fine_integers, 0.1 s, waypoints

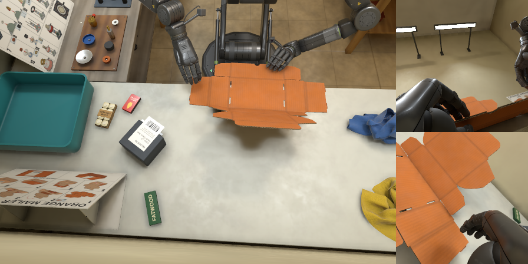R 498 -248 849, 4 8 -100, 91 41 7, 82, tips 15 -1 125, 21 93 126, 4 98 126, -12 99 122, -28 99 105. L 413 61 762, 79 -60 -11, -13 1 -99, 10, tips 15 -33 125, 21 -58 126, 4 -59 126, -13 -59 121, -28 -55 109. Base. Camera 1103 -159 1709, -37 -6 -93, -6 100 -4
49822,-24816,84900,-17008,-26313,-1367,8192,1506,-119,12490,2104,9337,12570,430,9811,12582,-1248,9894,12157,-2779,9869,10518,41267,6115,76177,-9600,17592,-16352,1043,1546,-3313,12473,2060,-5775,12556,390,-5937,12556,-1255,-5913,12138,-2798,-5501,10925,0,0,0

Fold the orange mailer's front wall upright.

47402,-19816,83020,-19641,-24104,-2034,4836,1507,1672,12469,2102,7424,12548,431,7969,12553,-1247,7975,12156,-2741,8598,10928,41294,6128,76183,-9599,17591,-16354,1,1501,-4240,12385,2061,-5072,12565,390,-5175,12560,-1257,-5248,12142,-2707,-5468,10934,-3,13,-1
